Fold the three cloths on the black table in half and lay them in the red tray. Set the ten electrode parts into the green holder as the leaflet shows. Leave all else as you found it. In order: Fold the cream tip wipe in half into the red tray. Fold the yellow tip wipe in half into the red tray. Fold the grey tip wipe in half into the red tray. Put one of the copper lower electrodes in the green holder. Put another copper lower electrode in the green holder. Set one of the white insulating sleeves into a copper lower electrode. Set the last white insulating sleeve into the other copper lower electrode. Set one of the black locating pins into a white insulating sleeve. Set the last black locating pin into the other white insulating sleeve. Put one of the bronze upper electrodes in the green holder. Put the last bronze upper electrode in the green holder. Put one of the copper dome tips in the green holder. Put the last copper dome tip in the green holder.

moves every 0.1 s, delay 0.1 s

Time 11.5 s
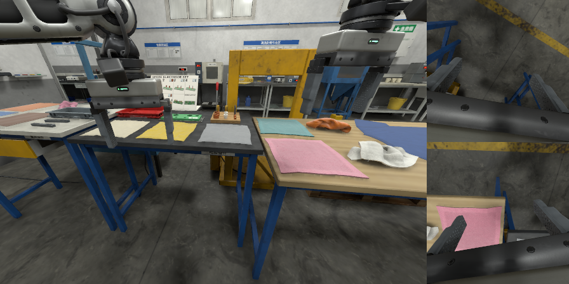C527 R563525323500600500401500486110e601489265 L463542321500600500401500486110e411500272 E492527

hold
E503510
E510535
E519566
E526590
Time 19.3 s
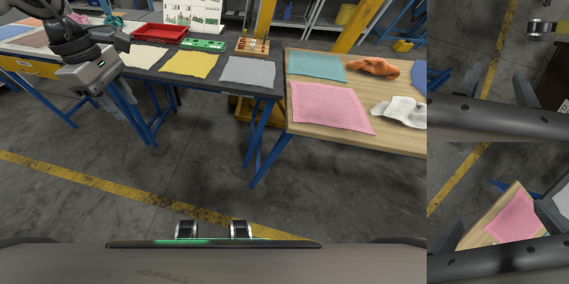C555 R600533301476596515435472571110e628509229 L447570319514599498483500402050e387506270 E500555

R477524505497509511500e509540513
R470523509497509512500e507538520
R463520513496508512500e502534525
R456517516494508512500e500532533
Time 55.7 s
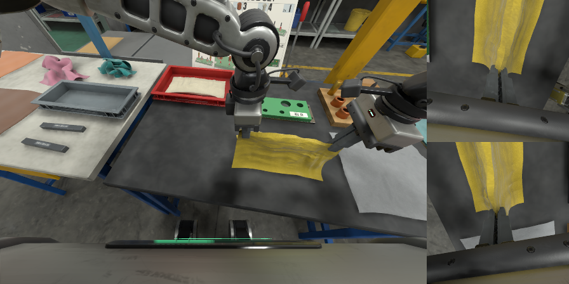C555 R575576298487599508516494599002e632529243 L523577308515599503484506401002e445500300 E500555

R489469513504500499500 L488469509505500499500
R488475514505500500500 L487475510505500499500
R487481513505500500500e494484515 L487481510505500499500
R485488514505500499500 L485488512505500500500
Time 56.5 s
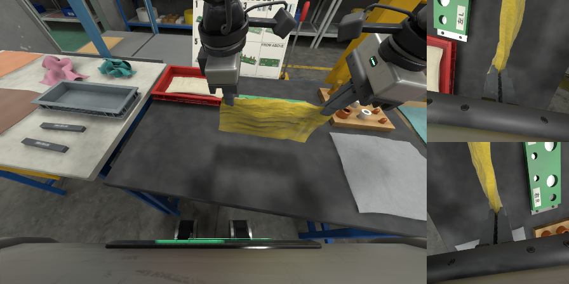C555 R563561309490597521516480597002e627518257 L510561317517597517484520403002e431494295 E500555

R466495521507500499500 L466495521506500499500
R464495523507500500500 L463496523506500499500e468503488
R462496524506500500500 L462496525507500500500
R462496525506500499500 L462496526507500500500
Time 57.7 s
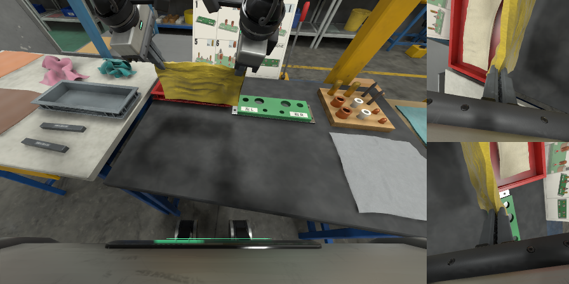C555 R518556343494588547515454588002e589502293 L465556351521588543486546412002e398504282 E500555

R489498531506499499500 L489499532507500499500
R494499533506499499500 L494499533507500499500e507503508
R497500535507500499500 L497500535507500499500e511502511
R499502538507500499500 L498501538507500499500
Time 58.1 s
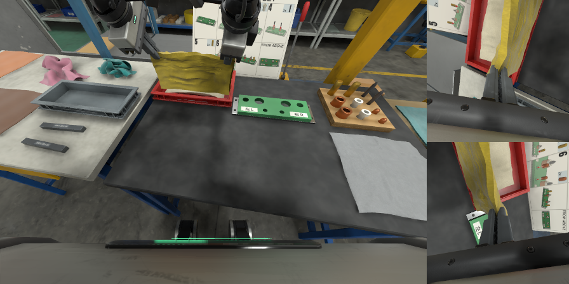C555 R512556357495584555513446583002e580503298 L460556365523583551486554417002e399507284 E500555

R499503540507500499500 L499503540507500499500
R499504541507500499500 L499504541507500499500
R500504540507500499500 L499504540507500499500
R501505539507500499500 L500504538507499499500
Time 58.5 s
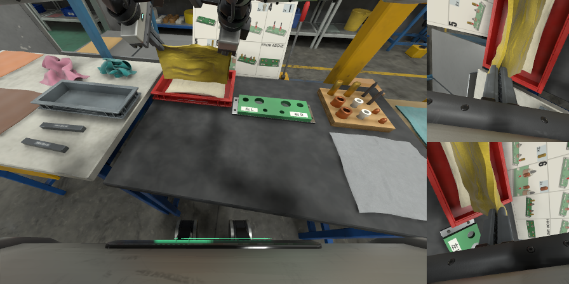C555 R511557376496577564512437577002e572509302 L459557385524577559487563423002e407512293 E500555

R501505536507500499500 L501505536507499499500
R501506531507500499500 L501506532507500499500
R501506527507500499500 L501506527507500499500
R502507523506500499500 L501507522505500499500
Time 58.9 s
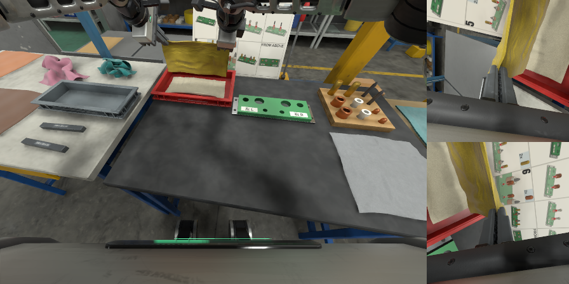C555 R511560391498571571511430570002e566514305 L459560400525570566488570430002e415518299 E500555

R502509519504500499500 L501509519504500499500
R502511516503500500500 L502511516504500500500
R502512514503500500500 L502512514503500500500
R503513511503500499500 L502512512503500499500
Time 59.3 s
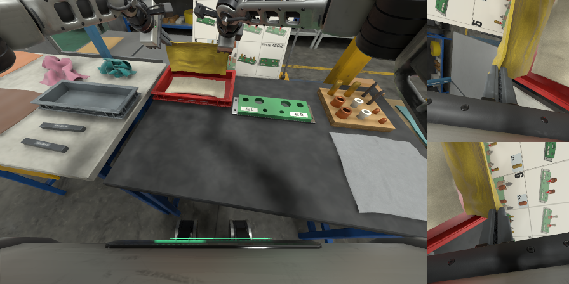C555 R512563398498567574511426567002e563518306 L460563407525567570489574434002e419523302 E500555

R503513509503500499500 L502513510503500499500
R502508505502500500500 L502509505
hold
hold
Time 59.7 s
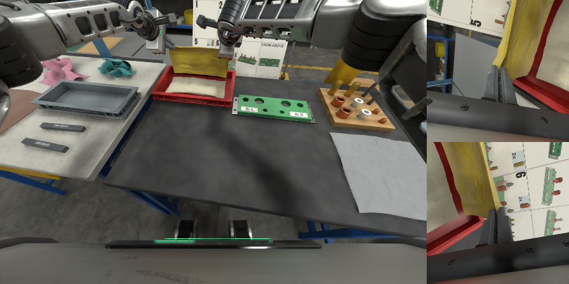C555 R513568402499564577510424564002e561522307 L461568411526564572489576436002e423527303 E500555

hold
hold
hold
hold
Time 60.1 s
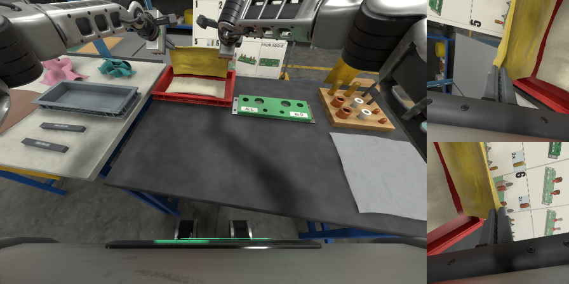C555 R513568402498564577510424564002e561522307 L461568411526564572489576436002e423527303 E500555

R500500500501500500500
hold
hold
hold
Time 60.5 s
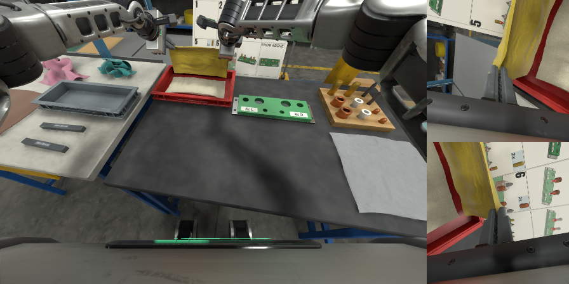C555 R513568402498564577510423563002e561522307 L461568411526564572489576436002e423527303 E500555

hold
hold
hold
hold
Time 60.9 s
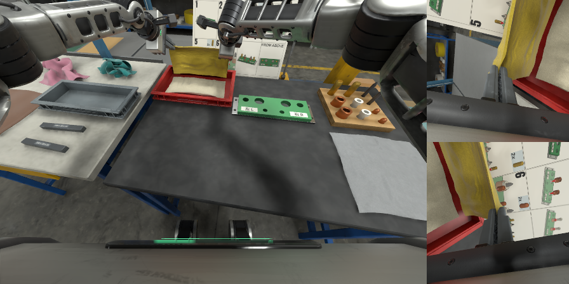C555 R513568402498564577510423563002e561522307 L461568411526564572489576436002e423527303 E500555

hold
R499502496498500500500 L499502496499500500500
R499505491497500500500 L498505491497500501500
R498506489497500500500 L497506489497500501500
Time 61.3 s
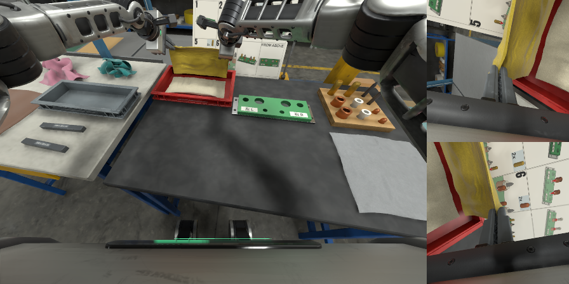C555 R513569402498565576510424564002e561522307 L461569410526565572489576436002e422527303 E500555

R499508488496500501500e503495500 L498507488497500501500
R498509488496500501500e504496499 L498508488496500500500
R498509488496500501500 L498509488496500500500
R498511487495501501500 L498511487495500501500
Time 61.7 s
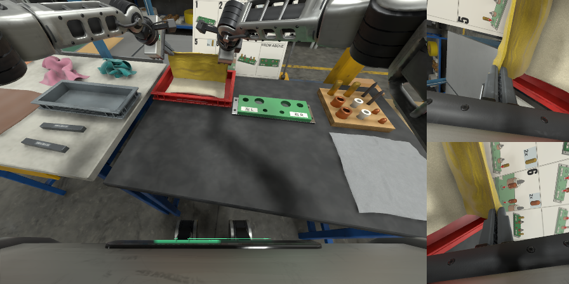C555 R512572397498568573511428568002e563521306 L460572405525569568489572432002e418526302 E500555

R498513486494500501500 L497513486494500501500
R498515485493500501500 L497514486493500501500
R497516485493500501500 L497516485493500501500e497497499
R497516485493500501500 L497517485493500502500e497497498
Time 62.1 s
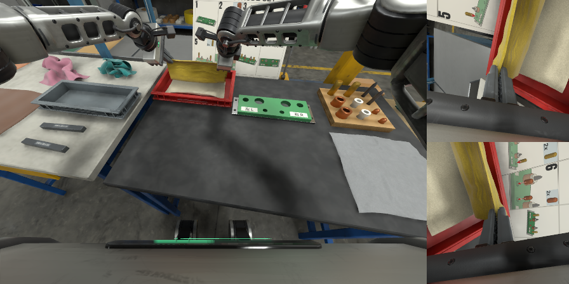C555 R511577391497575567512434574002e565522306 L459577399525574562488566426002e415526300 E500555

R498517485493500501500 L498517485493500502500
R498516485493500501500 L498517485493500501500
R498516486493500501500 L498516486493500501500
R498514487493500501500 L497514487493500501500
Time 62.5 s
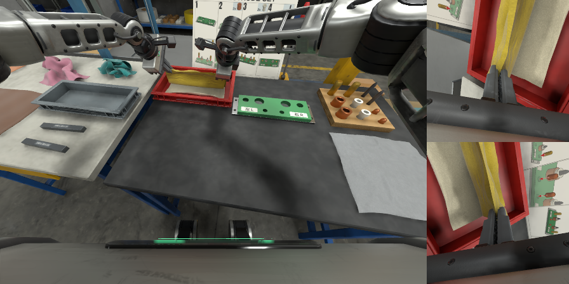C555 R510585384495581559513442581002e566524306 L458585393523581554486558420002e414526300 E500555

R498513488493500501500 L498513487493500501500
R498512488493500501500 L498512488493500501500
R498511488494500501500 L498511489493500501500
R498510489494500501500 L498510489494500501500
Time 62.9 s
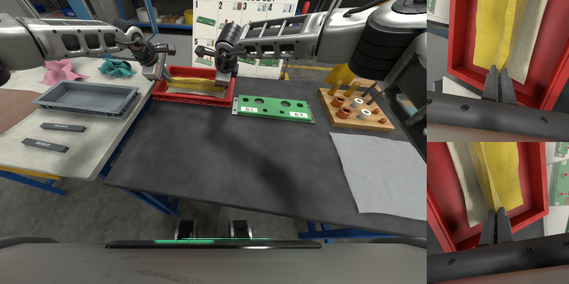C555 R509590378494586550514451586002e567526307 L457590387522586545486549414002e413527299 E500555

R498510489493500501500 L498510489494500502500
R498510490493500501500 L498510490494500502500
R499509491494500501500 L499509491494500501500
R500505494 L499506494496500500500
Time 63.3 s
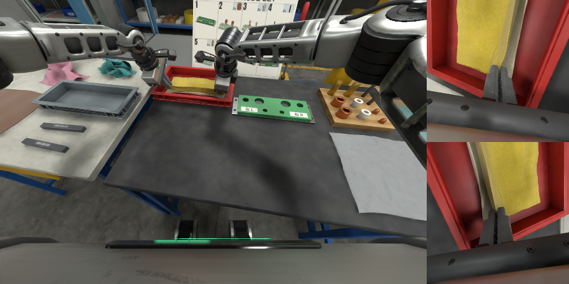C555 R508595373492591540515461591002e567528307 L456595382520591537485540409002e413528300 E500555

R500502498
hold
hold
R500500500500500500518 L500500500500500500518
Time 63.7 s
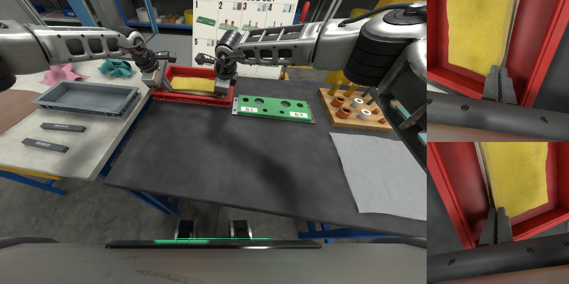C555 R508596372492592539515462591002e567529307 L456596381520592534485538409002e413528300 E500555

hold
hold
hold
L500499500
R500497499 L500497499
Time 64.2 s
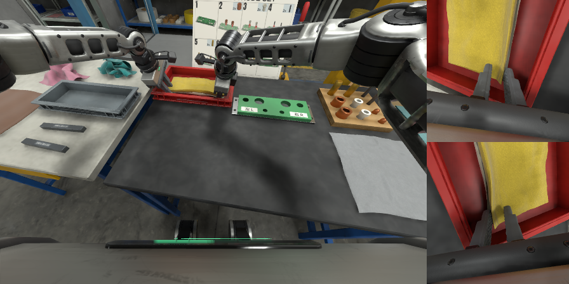C555 R508596372492592539515462591020e567529307 L456596381520592534485538409020e413528300 E500555

R500495497 L500495497
R499491495499500500500 L499491495499500501500
R499487494497500500504 L499488494497500501504
R499482492497500501500 L499483492497500500500
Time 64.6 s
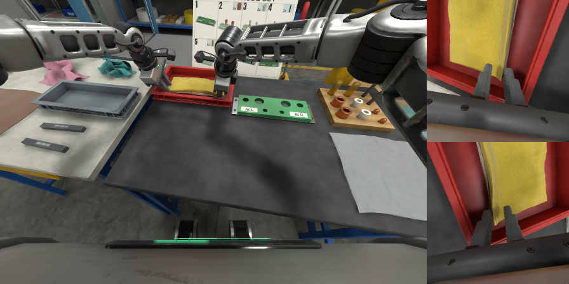C555 R508593371492592538515463592023e568527307 L456593379519592533484536408020e412527299 E500555

R498479491497500501500 L499478490497500500506
R498474489497500500500 L498473489497499501500
R498473489497500500500 L498473489497500501500
R499482492 L499482493498500500500
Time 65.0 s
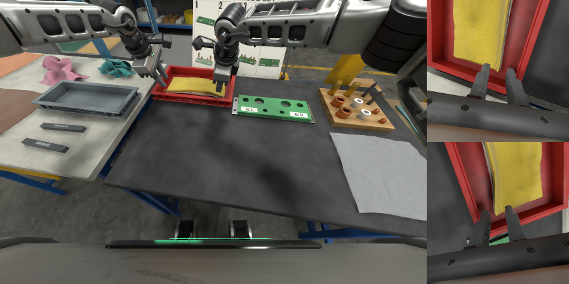C555 R507583366491594534515468593024e569522306 L455583375518594529485532407026e410522297 E500555

hold
R500500500
L500501500
R502499500499500500505 L502499499500500500503
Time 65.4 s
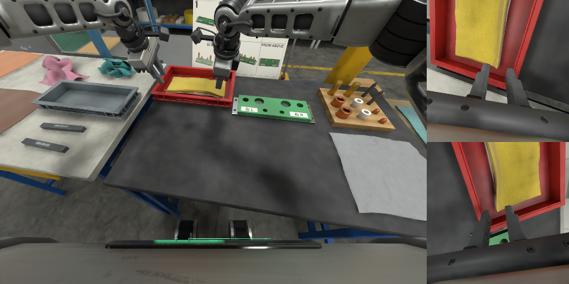C555 R507580365491594533515469594024e570520305 L455580374519594528485531406026e409519296 E500555

R512494498498497500500 L511494493498498500500
R523488496496495501500 L522488487496495500500
R529486495495494501503 L528485484495494501503
R531487495495494500506 L529487483495494501506e515483503
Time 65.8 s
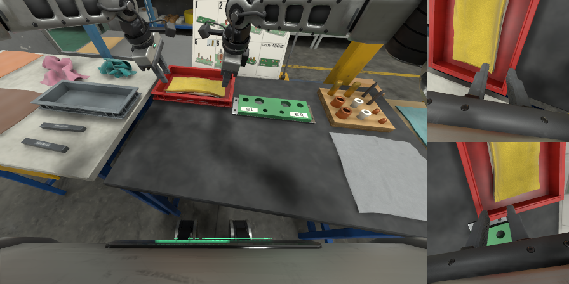C555 R514577364489595528511473596032e575519304 L461577370517595525489527404032e411517297 E500555

R531490495496494500500 L530490484496494500500
R533493495496494500500 L532493483496494500500
R534496496495493500500 L534496483495493500500
R535498497495492499504 L536498484496492500504
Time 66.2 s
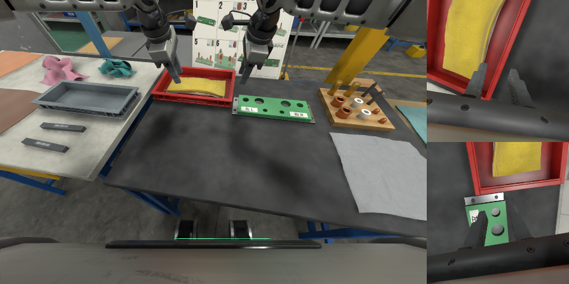C555 R528573362487597521502479598035e586518301 L475573363514597520498521402035e417511298 E500555

R537499497496492499500 L537499484496491499500
R537499496496492499500e519499489 L538499483496491499500
R538499497496491499500 L540498483496492499500
R539499498496491499504 L542498483496492499504
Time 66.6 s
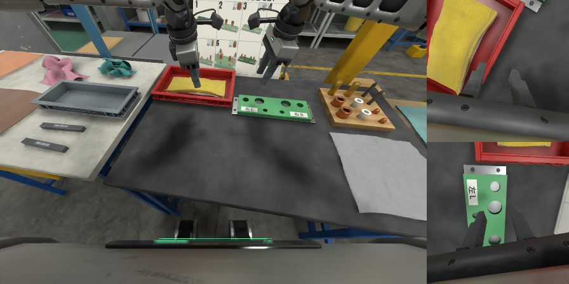C555 R546572360486598512487486598039e596519295 L493572354513598516513514402039e430508302 E500555

R540499497496492499500 L543499483496491499500
R541499497496492499500 L544499483496491499500
R542500498496491499500 L546499483496492499500
R543500498496491499505 L548500483496492499505e539498499
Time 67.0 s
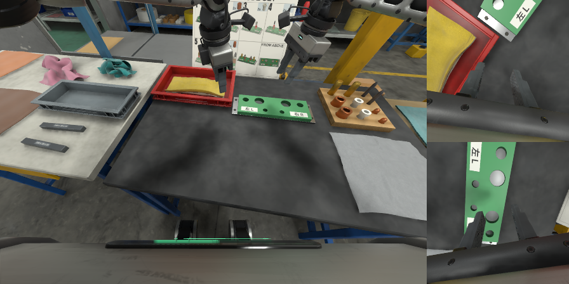C555 R562571359485599505476491597043e601520292 L510571348512599512525509403043e441507303 E500555

R544500498496492499500 L549500482496492499500
R544500499496492499500 L550499482497492499500
R546500499496491499500 L552500482497491499500
R543500499497492499500 L550500484497492499500
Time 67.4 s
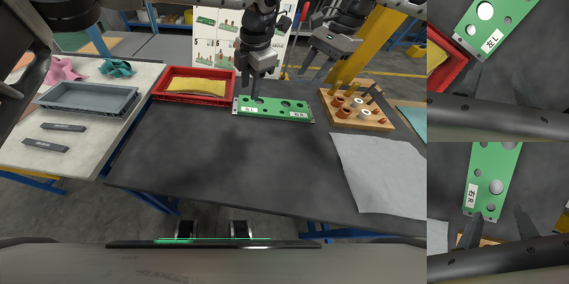C555 R581571359486599497464497593048e604522290 L532571340512599508537503407048e460508302 E500555

R527500499498495499500 L531501489497495499500
R509500500
L499499501
hold
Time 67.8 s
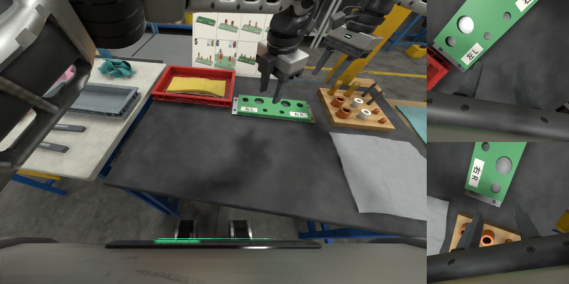C555 R591571358487599494458500591048e605522290 L543572336512599505543499410048e473511299 E500555

hold
B500500493
B500500481
B500500467
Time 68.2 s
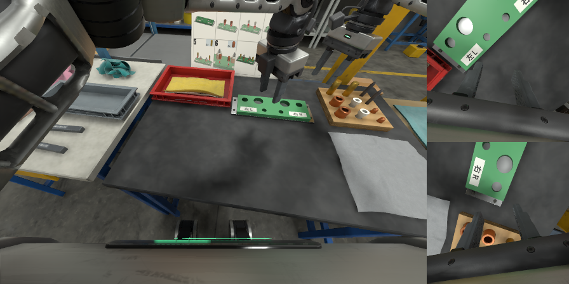C555 R591571358487599494458500591048e604522291 L543571336513599505542499409048e472511299 E500555

R502500499 B500500455
L501500499 B500500444
B500500436
L501500500 B500500430
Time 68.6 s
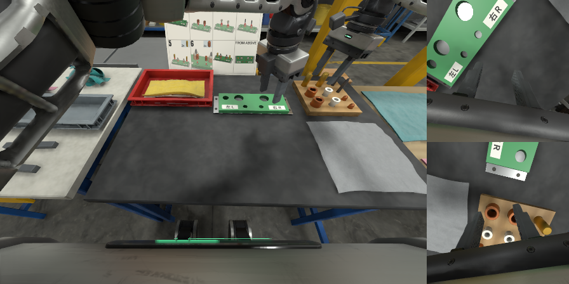C555 R591571358487599494458500591048e603522292 L543571336513599505542499409048e471511299 E500555

L501500500 B500500427
R501500499 B500500426
B500500428
R500500500 B500500433
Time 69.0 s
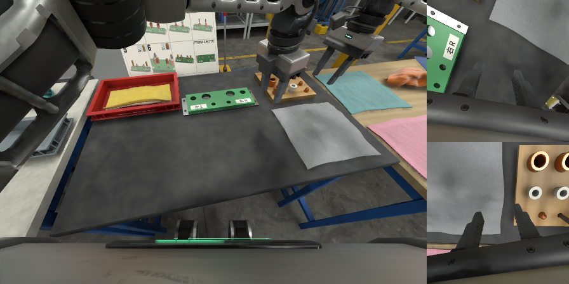C555 R591571358487599494458500591048e603522292 L543571336513599505542500409048e471511298 E500555

B500500441
B500500450
R499500500 L499500500 B500500461
R499500501 B500500474
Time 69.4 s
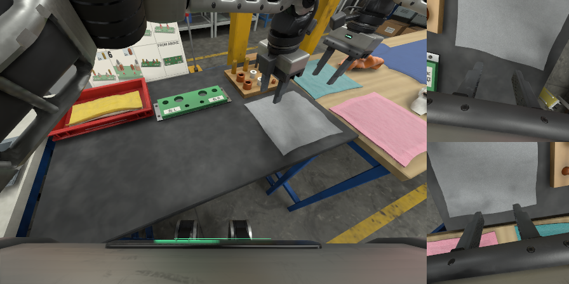C555 R591571358487599494458500591048e604522291 L543571336512599505542500409048e472511299 E500555

R498500501 L499500501 B500500488
R498500501 L498500501
hold
hold
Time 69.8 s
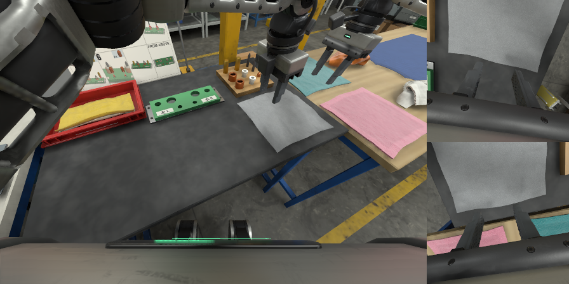C555 R590571358487599494458500591048e605522290 L543571336513599505542500409048e473511299 E500555

hold
R501524499 L501524500
R502547498 L501547499
R503553499 L502553499
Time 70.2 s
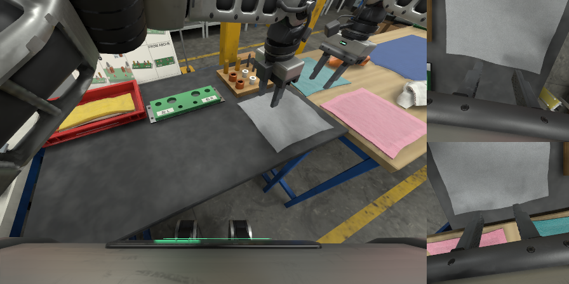C555 R591578358487599494458500591048e605524290 L543578336513599505542500409048e473513300 E500555

R502545499 L501545499501501500500
R502534498 L500534499
R502525499 L500526500
R501517500 L500517500
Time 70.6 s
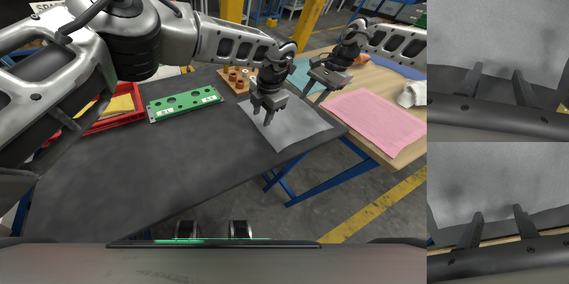C555 R592596357487599494458500591048e606533290 L543596336513599506542500409048e474523302 E500555

R499512500 L500511500
R499507500 L500507500
R500504500500501500500 L500504500
L500502500
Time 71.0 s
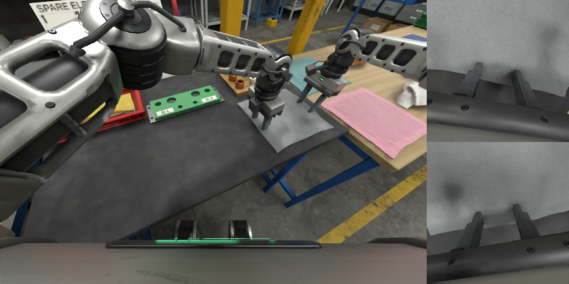C555 R592601358487599494458500591048e606535290 L543601336513599506542500409048e474526302 E500555

hold
hold
R500503500500500500496 L500502500500500500496
hold
hold
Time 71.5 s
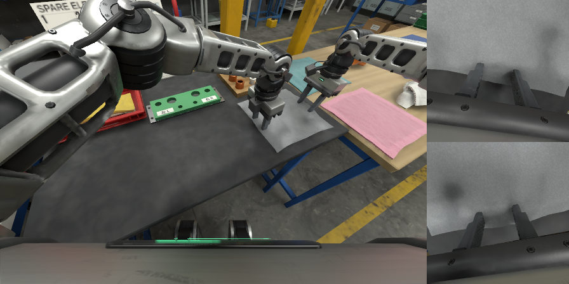C555 R592601358487599494459500591045e606535290 L544601336513599506542500409045e474526302 E500555

hold
R500503500500500500494 L500502500500500500495
hold
L500502501
hold
R500502500500500500495 L500502501500500501494
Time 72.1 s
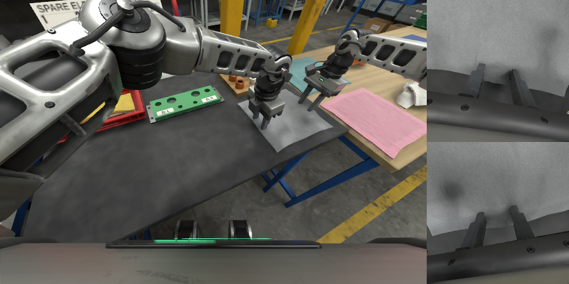C555 R592601358488599495459500591039e606535290 L544601336513599506542500409040e474526302 E500555

hold
hold
hold
R500502500500500501495 L500502501500500500495
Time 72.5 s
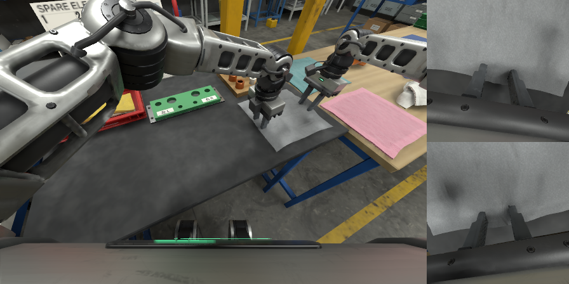C555 R592601358488599495459500591035e606535290 L544601336512599506541500409034e475526302 E500555

hold
hold
hold
R500502500499500500494 L500502501500500500495
hold
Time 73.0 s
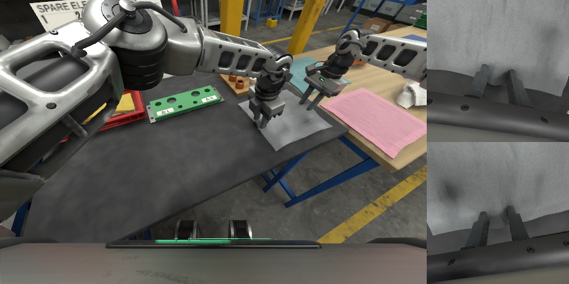C555 R592601358487599495459499591030e606535290 L544601336512599506541500409030e475527302 E500555

hold
hold
R500502500500500500495 L500502501500500500494
hold
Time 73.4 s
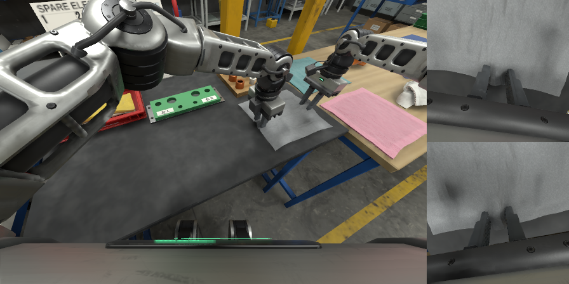C555 R592601358487599494459500591024e606535290 L544601336513599506541500409025e475527302 E500555

hold
hold
R500502500500500500495 L499502500500500500495
hold
hold
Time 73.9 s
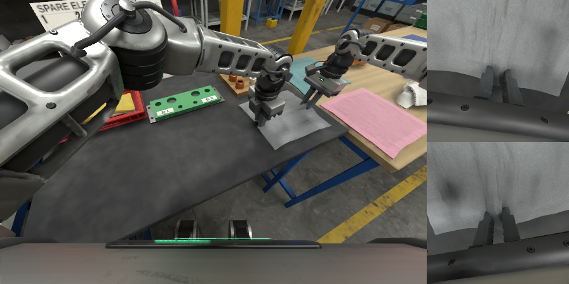C555 R592601358488599494459500591015e606535290 L544601336513599506541501409015e474526302 E500555

hold
R500502500500500500493 L500502499499500500493
R500502500500500500493 L500502499499500500493
R500502500499500500495 L500503500499500501495
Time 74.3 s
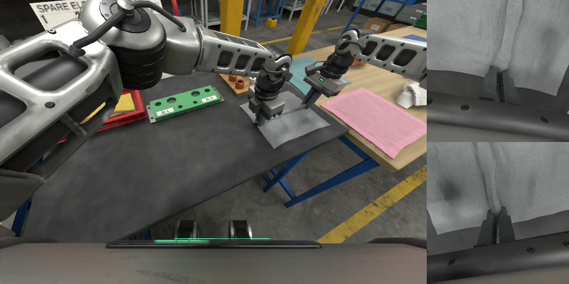C555 R592601358488599495459500591006e606535290 L544601336513599506541500409006e474526302 E500555

hold
hold
hold
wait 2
R500491500 L499491499
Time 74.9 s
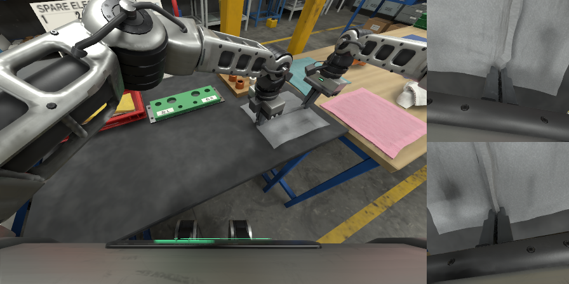C555 R592601358488599494459500591002e606535290 L544601336513599506541500409002e475527302 E500555

R500480500 L499480499
R500471501 L500472500
R500469500 L500470499
R499467499501501501500 L498467499501501500500
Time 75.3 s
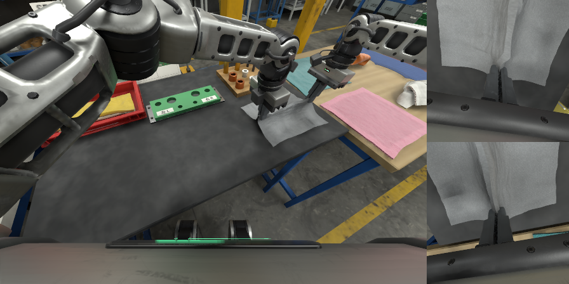C555 R591592358488599494459500591002e606532290 L544592336512599506541500409002e474522302 E500555

R498464497501502501500 L496464498501502500500
R496460493501503501500 L493460497501503501500
R494460491501503500500e507480490 L491460496501504501500
R492464489502503500500 L489464495501503501500
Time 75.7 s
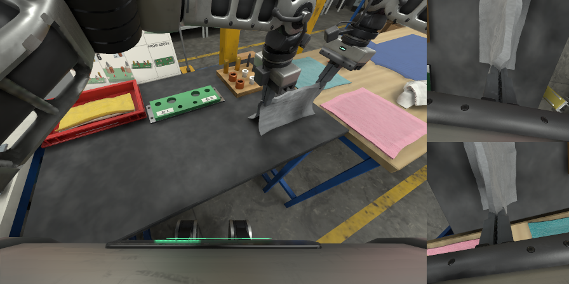C555 R590575356486599496462498592002e608526287 L541575335512599507538502408002e471513301 E500555

R490470487502504501500 L486470494501503501500
R487476484502507501500 L482477494503507501500e480478497
R483481480503510501500 L478482494504510501500
R477485474504511501500 L472485493504511501500
